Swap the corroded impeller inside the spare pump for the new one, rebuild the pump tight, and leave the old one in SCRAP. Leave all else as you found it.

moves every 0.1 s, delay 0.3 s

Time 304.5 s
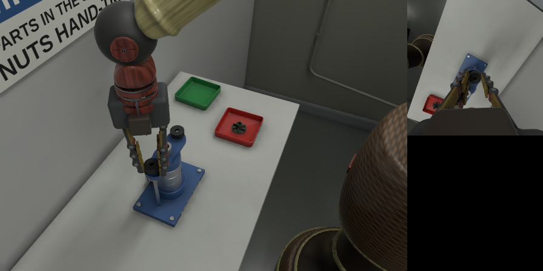C546 R475623349501600500400501500030e567502358

R501499501499565500500
R501499501499565500500
R501499501499565500500
R501499501499565500500
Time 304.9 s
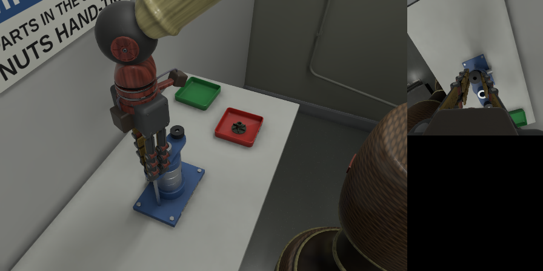C546 R475623349500600500438500578030e567502358

R501499501499565500500
R502499500499565500500
R502499500499565500500
R501499500499565501500
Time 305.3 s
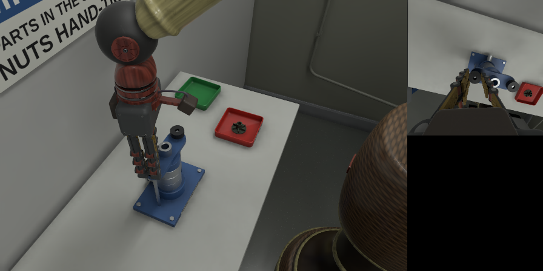C546 R475623349500600500511500599030e567502359

R501499500499565501500
R501499500499564501500
R501498500499565501500
R501498500499565501500
